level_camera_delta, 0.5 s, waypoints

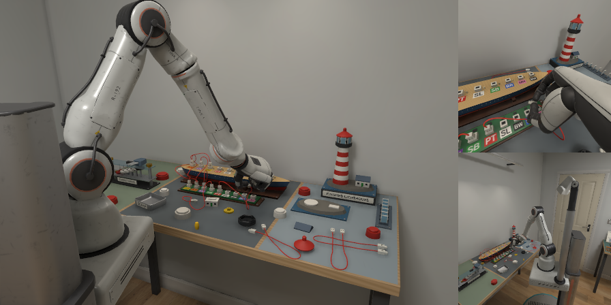R 64 473 1123, -15 86 48, 93 -3 35, 0, tips 24 52 154, 26 80 157, 9 64 89, -14 61 80, -32 60 73. Base. Camera 534, -1 29 96, 100 2 0

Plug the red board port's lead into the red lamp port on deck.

R511526506498505502500t501505498i501494498m500500501r500501499l501500500 B500500500
